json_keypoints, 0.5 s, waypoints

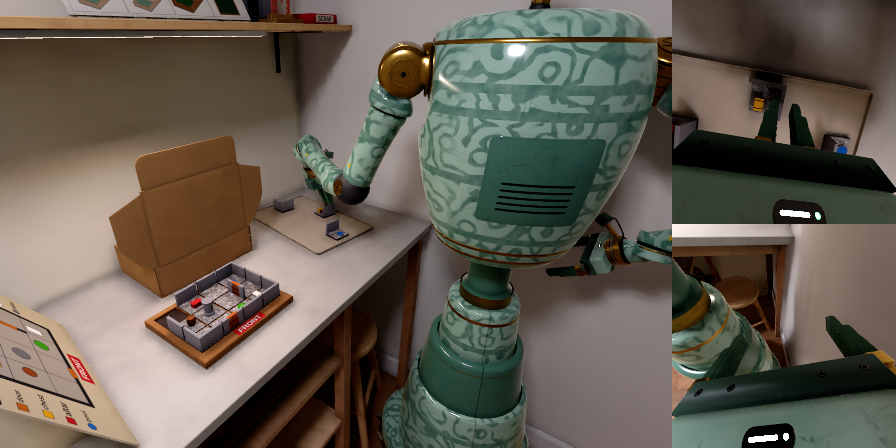R 112 -198 878, 55 65 -53, 83 -48 26, 110. L 368 479 892, 28 -24 -93, -64 -77 1, 16. Base. Camera -834 234 1411, 88 16 -45, 17 -98 -1
{"right": {"points": [46.6, -275.8, 941.6, 57.9, -166.4, 860.9, 166.3, -229.4, 895.3]}, "left": {"points": [335.0, 508.1, 1003.7, 356.6, 465.0, 892.4, 379.7, 493.1, 891.9]}, "base": [0.0, 0.0, 0.000]}

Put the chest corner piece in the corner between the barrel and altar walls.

{"right": {"points": [46.4, -275.9, 941.5, 57.7, -166.4, 860.8, 166.1, -229.4, 895.2]}, "left": {"points": [338.4, 506.3, 998.8, 361.0, 464.0, 887.3, 384.0, 492.2, 887.2]}, "base": [-0.1, 0.0, 0.000]}
